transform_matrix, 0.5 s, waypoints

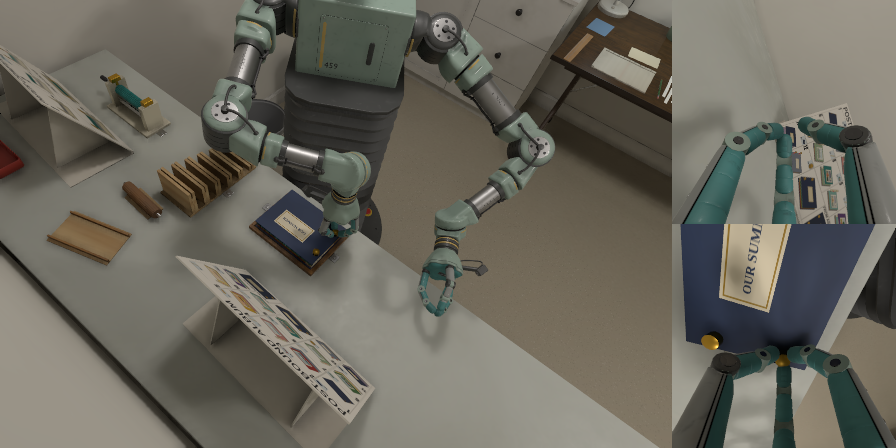R 445 36 51, 0 0 -100, -70 71 0, 13, tips 0 -15 146, 11 7 146, -13 8 146. L 643 285 90, 98 -17 -8, 11 16 98, 12, tips 0 27 147, 8 -4 147, -5 -3 145. Base. Camera 1060 -15 968, -57 4 -82, -10 99 12
right matrix: -0.712 -0.702 -0.004 0.445 -0.702 0.712 0.000 0.036 0.003 0.003 -1.000 0.051; gripper: 0.013; thumb: 0.000 -0.015 0.146; index: 0.011 0.007 0.146; middle: -0.013 0.008 0.146
left matrix: 0.157 0.109 0.982 0.643 0.972 0.158 -0.173 0.285 -0.174 0.981 -0.081 0.090; gripper: 0.012; thumb: 0.000 0.027 0.147; index: 0.008 -0.004 0.147; middle: -0.005 -0.003 0.145
base: 0.000 0.000 0.000

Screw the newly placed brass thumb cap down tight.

right matrix: -0.999 -0.051 -0.007 0.447 -0.051 0.999 0.001 0.037 0.007 0.001 -1.000 0.052; gripper: 0.000; thumb: 0.000 -0.005 0.141; index: -0.002 0.002 0.139; middle: -0.002 -0.003 0.138
left matrix: 0.157 0.109 0.981 0.643 0.972 0.157 -0.173 0.285 -0.173 0.982 -0.082 0.089; gripper: 0.010; index: 0.007 -0.004 0.147; middle: -0.004 -0.002 0.144
